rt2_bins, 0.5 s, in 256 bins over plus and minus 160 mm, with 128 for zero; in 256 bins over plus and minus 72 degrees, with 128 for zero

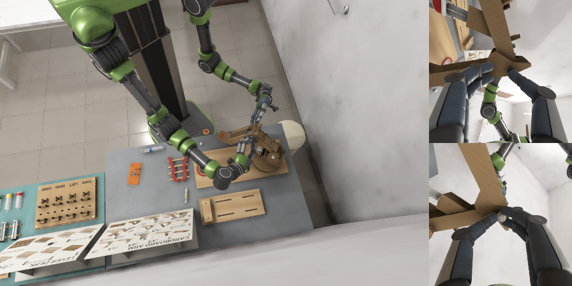R 620 61 1067, -48 88 0, -62 -34 71, 4, tips 0 -12 145, 12 8 146, -12 9 146. L 565 153 1048, 48 -88 0, 23 13 97, 26, tips 0 22 145, 12 -21 146, -12 -21 146. Base. Camera 846 -325 2096, -29 23 -93, 64 77 -1

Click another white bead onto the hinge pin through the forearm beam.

0 135 114 127 128 129 127 226 128 119 130 128 137 131 128 137 130 133 147 121 155 128 126 44 128 157 128 128 99 128 128 99 128 128 128 128
